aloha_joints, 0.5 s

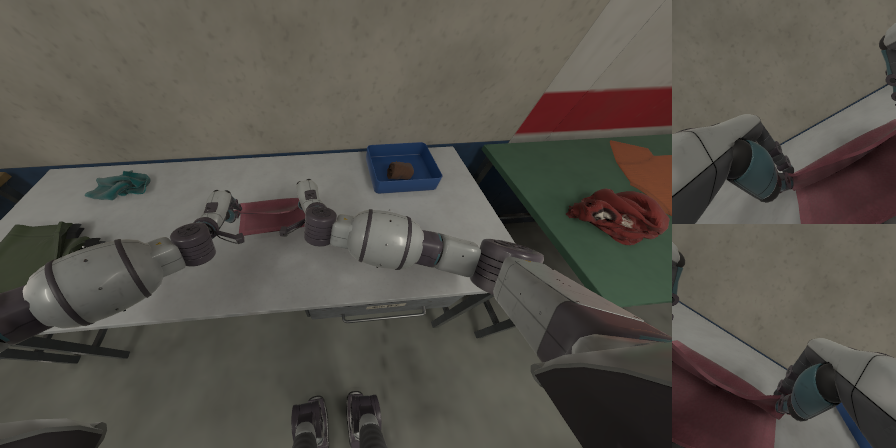R joints 58 29 -74 108 -18 -69 80, 704 46 873, 50 8 -86, 86 6 50, 0, tips 21 49 154, 31 63 155, 7 63 154. L joints 53 64 -70 116 -17 -51 96, 684 293 875, 51 -2 -86, -86 -6 -51, 0, tips 22 -47 153, 31 -64 155, 6 -51 149. Torso joints 522. Base. Head -6 54. Camera 156 -7 1485, 58 -6 -81, -10 -100 0
[0.923, 1.117, -1.217, 2.022, -0.300, -0.882, 1.669, 0.00, 0.022, -0.047, 0.153, 0.031, -0.064, 0.155, 0.006, -0.051, 0.149, 1.008, 0.502, -1.289, 1.885, -0.306, -1.203, 1.398, 0.00, 0.021, 0.049, 0.154, 0.031, 0.063, 0.155, 0.007, 0.063, 0.154, 0.522, 0.000, 0.000, 0.000, -0.100, 0.951]

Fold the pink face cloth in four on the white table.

[0.836, 1.115, -1.226, 2.021, -0.535, -0.910, 1.812, 0.00, 0.026, -0.085, 0.136, 0.028, -0.035, 0.142, 0.007, -0.050, 0.148, 0.935, 0.510, -1.313, 1.890, -0.490, -1.184, 1.477, 0.00, 0.027, 0.090, 0.134, 0.028, 0.037, 0.143, 0.007, 0.052, 0.148, 0.522, 0.000, 0.000, 0.000, -0.097, 0.949]
